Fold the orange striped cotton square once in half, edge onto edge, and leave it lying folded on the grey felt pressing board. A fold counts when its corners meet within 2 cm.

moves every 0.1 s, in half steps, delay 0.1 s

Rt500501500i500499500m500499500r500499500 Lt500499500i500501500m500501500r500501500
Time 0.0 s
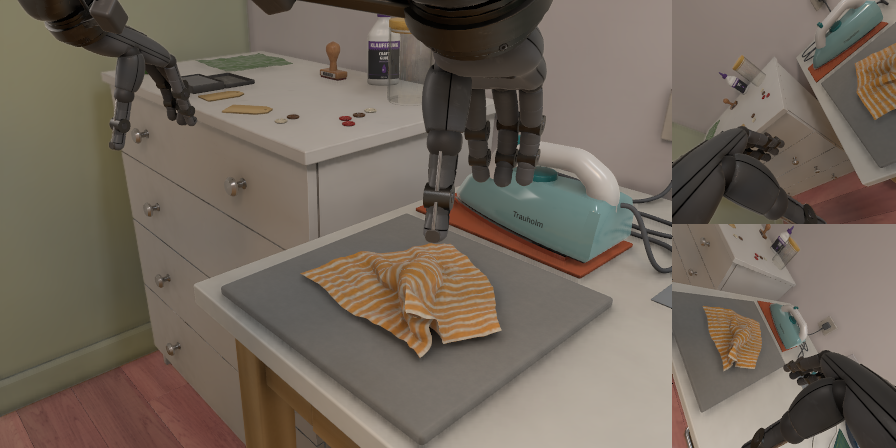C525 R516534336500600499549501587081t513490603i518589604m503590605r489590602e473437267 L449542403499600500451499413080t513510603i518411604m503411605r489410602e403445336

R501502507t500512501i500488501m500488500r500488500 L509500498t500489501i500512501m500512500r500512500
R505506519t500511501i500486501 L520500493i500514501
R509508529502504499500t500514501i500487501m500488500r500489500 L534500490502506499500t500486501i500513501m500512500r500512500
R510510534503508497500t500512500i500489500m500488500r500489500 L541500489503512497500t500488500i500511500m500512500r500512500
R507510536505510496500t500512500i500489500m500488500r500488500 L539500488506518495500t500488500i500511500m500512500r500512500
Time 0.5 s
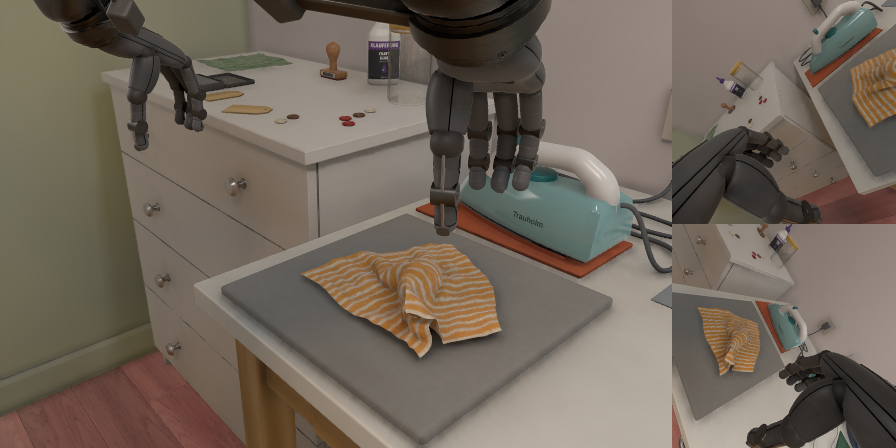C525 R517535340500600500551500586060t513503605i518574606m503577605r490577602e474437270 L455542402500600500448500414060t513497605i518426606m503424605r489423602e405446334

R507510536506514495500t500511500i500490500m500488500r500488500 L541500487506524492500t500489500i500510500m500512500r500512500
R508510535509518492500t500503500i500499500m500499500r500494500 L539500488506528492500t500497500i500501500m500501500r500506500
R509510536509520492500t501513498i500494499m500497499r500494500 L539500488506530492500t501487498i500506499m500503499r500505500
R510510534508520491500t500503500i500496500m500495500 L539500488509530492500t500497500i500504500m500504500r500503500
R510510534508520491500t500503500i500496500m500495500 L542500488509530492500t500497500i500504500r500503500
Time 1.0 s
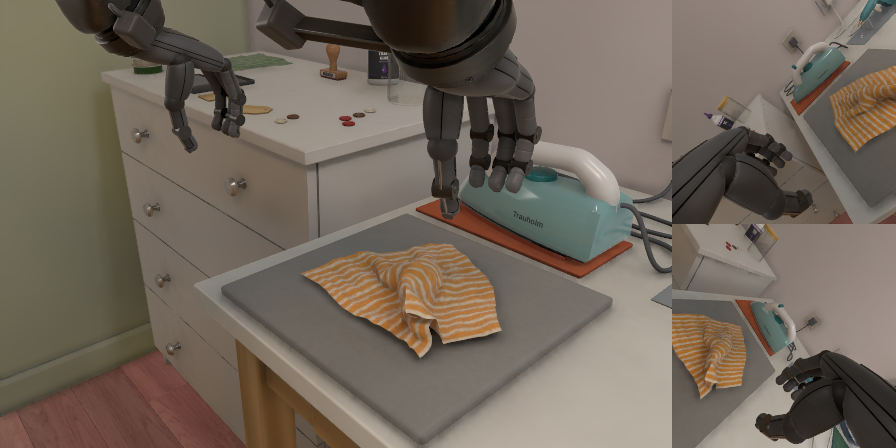C525 R520539350505600507563491577034t513518604i518563605m503566605r490563602e471437288 L466543399507600506430509429034t513482604i518437605m503434605r490437602e402446342

R509510536508518491500t500501500i500498500m500499500 L542500488506526492500t500499500i500502500m500501500
R509510536508514494500t501514497i500492498m500497499 L541498489506522492500t501486497i500508498m500503499
R509510536505510496500t500499500i500500499m500499500 L541500487505516493500t499500500i500500499m500501500
R511512535i500502500 L543502485502510496500i500498500
R510510534502502499500t499493501 L541502487t499507501
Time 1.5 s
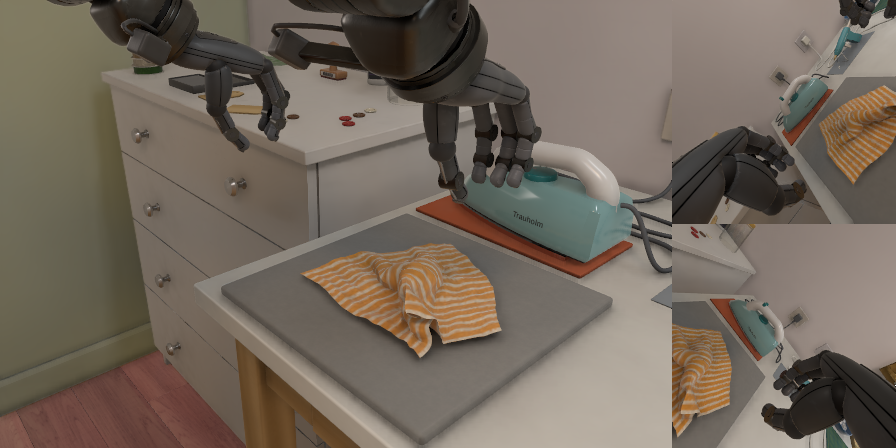C525 R523541360512599511572483567023t513523604i518557604m503561605r490561602e466439304 L478543395515598510418518446023t513477603i518443604m504439605r490439602e400449351

R506510529 L535500489
R504506520 L525498492
R502502509 L510498497500500500500
hold
hold
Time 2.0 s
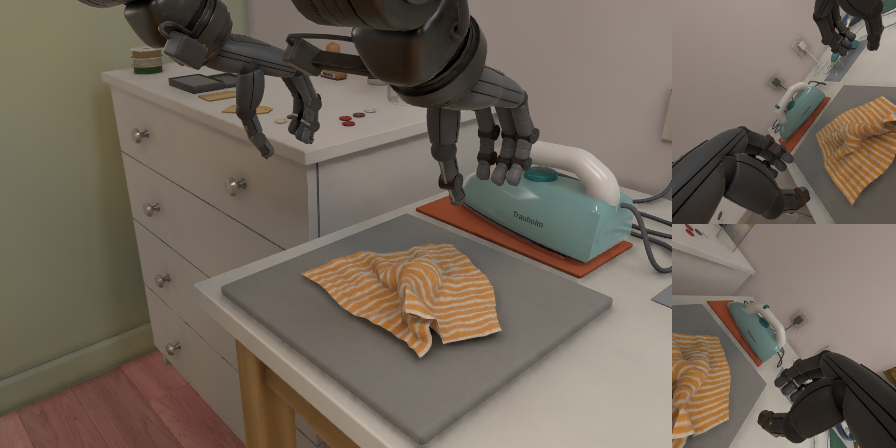C525 R524543365513598512572482567030t513518604i518560605m503561605r490561602e467443309 L484543394515598509417517447030t512482604i518440605m504439605r490439602e404453349

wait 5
R500502500 L500504500
R500514500e500516500 L500516500e500516500
R500532500e499532498 L500532500e500534500
R499546498e500544500 L500546500e500544500
R499552498e504548505 L500552500e503548503
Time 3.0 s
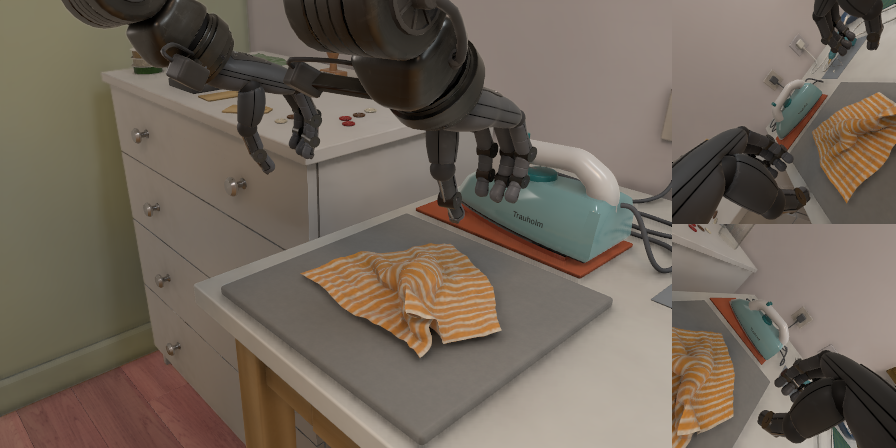C525 R524548365513598512572482567030t513518604i518560605m503561605r490561602e467446310 L484548394515598509417517447030t512482604i518440605m504439605r490439602e405456349

R500546500e503544503 L500544500e501544502
R500540500e500542500 L500540500e500540500
R500538500e499540498 L499538498e500540500
R499536498e499540498 L499538498e499540498
R500526500e495534494 L498526501e496534495
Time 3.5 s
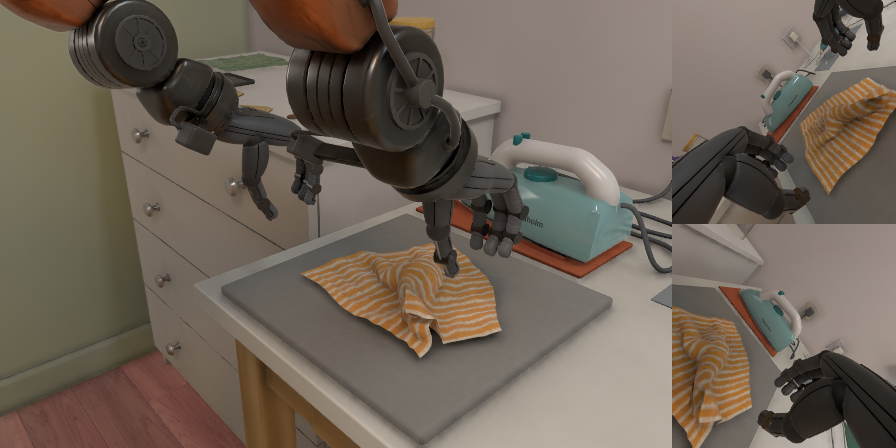C525 R524561365513598512572482567030t513518604i518560605m503561605r490561602e467458310 L484560393515598509417517447030t512482604i518440605m504439605r490439602e405468349

L498512501e496518495
Le499504498
R500498500
hold
hold
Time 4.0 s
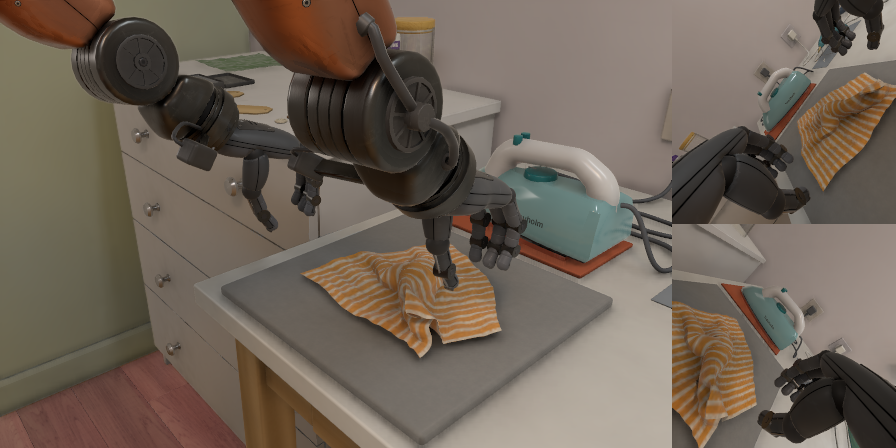C525 R524563365513598512572482567030t513518604i518560605m503561605r490561602e466462309 L484563394515598509417517447030t512482604i518440605m504439605r490439602e404473349

R506506510 L511506504
R515514521 L523514509
R525530534 L538528518
R530544543 L545542520
R526556541 L541556518
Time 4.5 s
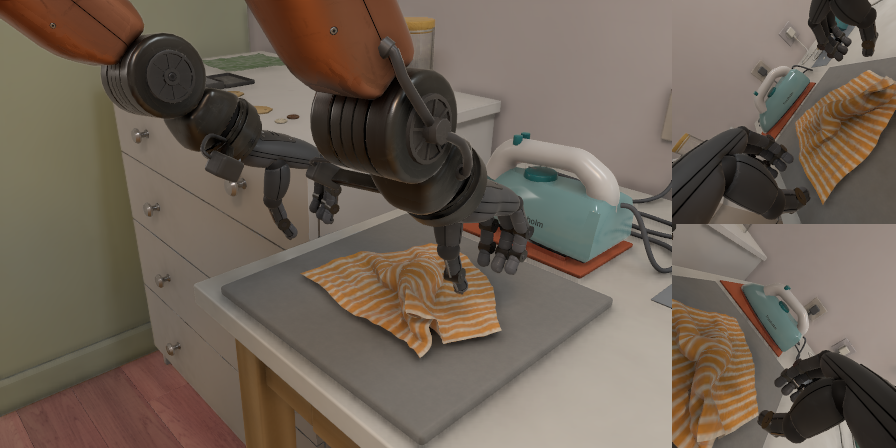C525 R528568371513598512572482567030t513518604i518560605m503561605r490561602e469467313 L490567396515598509417517447030t512482604i518440605m504439605r490439602e408478349

R519560529 L531560513
R510550515500500500500 L518550506
R505534506 L507534502
R501516502 L500516500
L500504500
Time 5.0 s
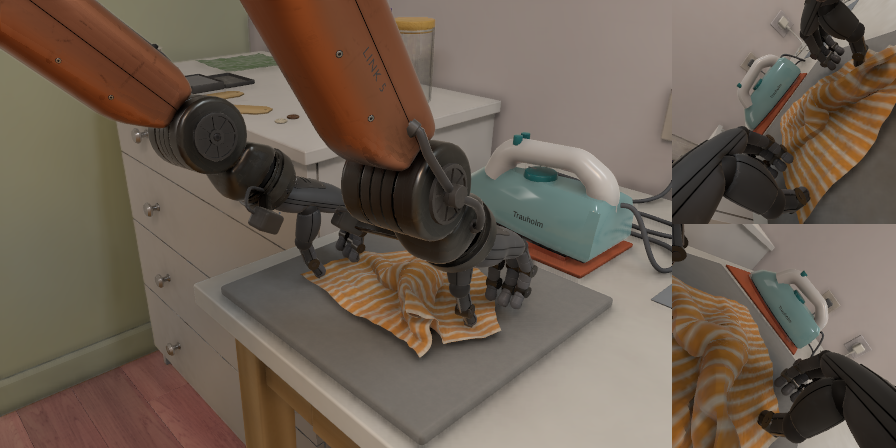C525 R532580376513599512572483567030t513518604i518560605m503561605r490561602e474479321 L496580399515599509417517447030t512482604i518440605m504439605r490439602e415492352

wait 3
R499500498 L500500500
R500502500 L500502500
R500504500 L500504500
R500504500 L500504500
R500504500 L500504500
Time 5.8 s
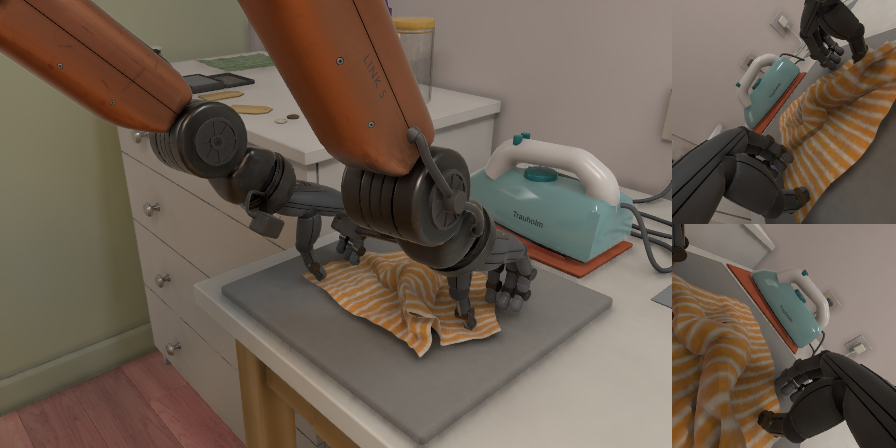C525 R532581376513598512572483567030t512518604i518560605m503561605r490561602e474480321 L496580399515598509417517447030t512482604i518440605m504439605r490439602e415493352

L500504500
R505504503 L500504500
R512504505t500500501
R520504509 L498506501
R527504514 Lt501501501
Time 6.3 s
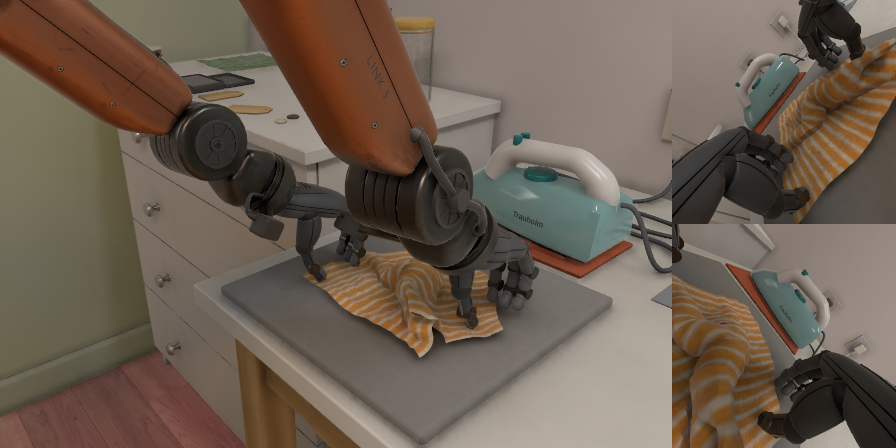C525 R533581377513599512572483567031t512517604i518560605m503561605r490561602e475480321 L496581399515598509417518447030t512482604i518440605m504439605r490439602e415493352

R531502518t500502500 L496504501
R532502523 L496506501501500502500
R532500526 L494506502
R530498527 L493506501
R527498527 L492506499
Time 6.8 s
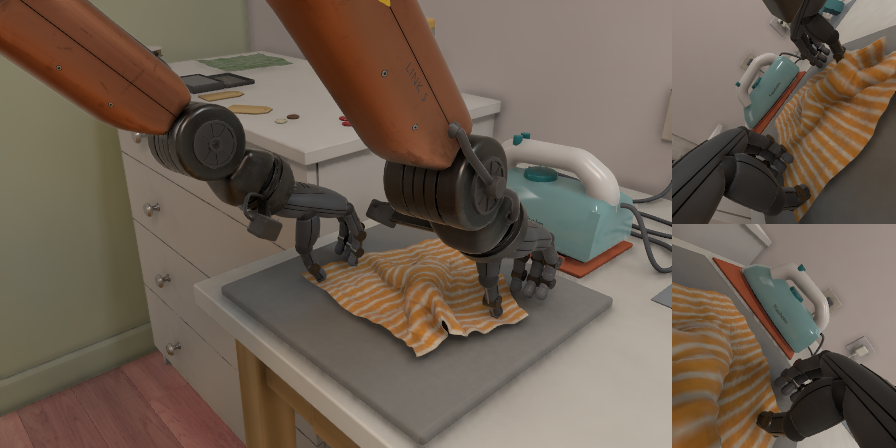C525 R541580382512599512572483567031t513518605i518560605m503561605r490561602e478486322 L495581399515598510417518447028t514480604i518440605m504439605r490439602e415493352

R525498526 L490506501t498504500
R520502525 L490504501t497506500
R516502523 L487504500t497507501
R512504521 L486506499t497507501
R508504519 L484506500
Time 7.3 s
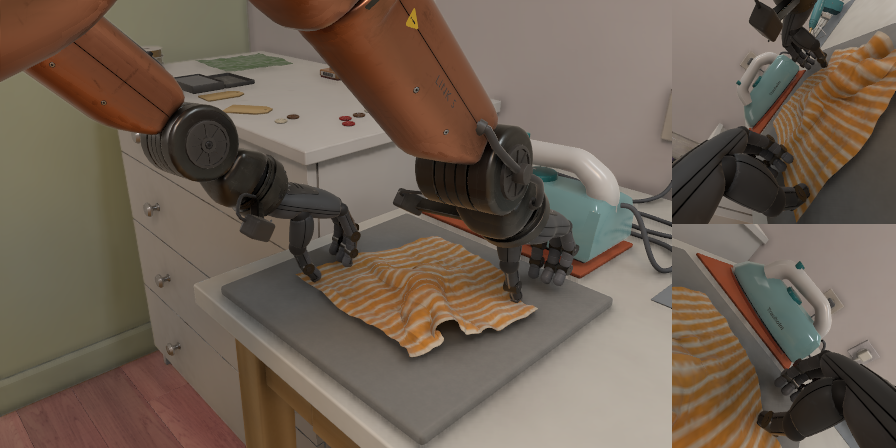C525 R547581389512599512572483567030t513518605i518560605m503561605r490561602e480492324 L494581399515598510417518447028t513480604i518440605m504439605r490439602e414491353

R502502514 L484506500t497507501
R496502511 L483508498
R490504506t501501499 L481508495t497508501
R483504501 L478508495
R478504495 L479508497
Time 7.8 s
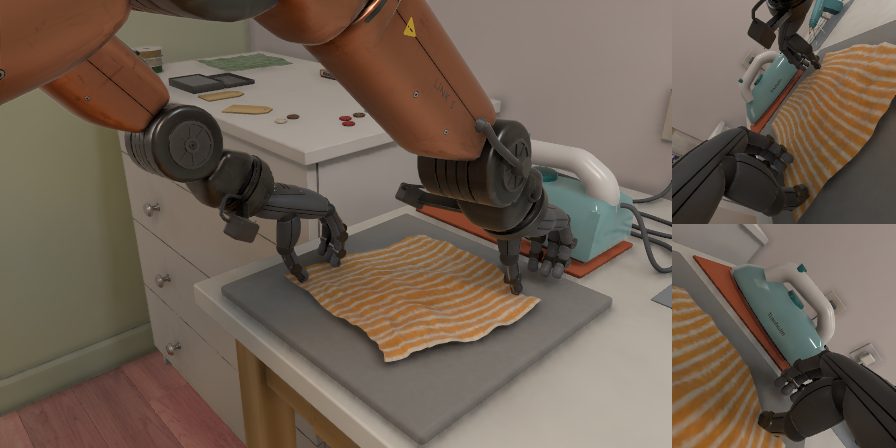C525 R547581392513598512572483567029t512519604i518560605m503561605r490561602e480495326 L490581398515598510417518447028t513480604i518440605m504439605r490439602e412489354

R475504492t502498500 L479508497t498509500
R480504491t502496501 L482508497t498510500
R485504492 L485508497
R491504495t501494501
L494508499
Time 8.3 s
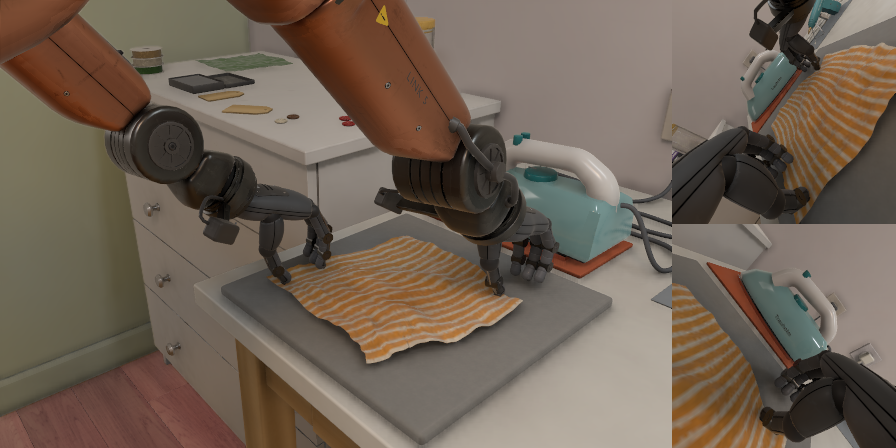C525 R542581391513598512572482567027t513522603i518560605m503561605r490561602e477491327 L486581398515598510417518447030t512482604i518440605m504439605r490439602e410486355

Rt500493501 Lt499508501
Rt500493502
Rt500492502
Rt500489501i500503500m500503500r500503500 Lt499511501i500496500m500497500r500496500
R497494497t500483500i500507500m500507500r500507500 L497498500t500516500i500493500m500493500r500493500
R493480495497500500500t500482500 L497482500498502501500t500517500
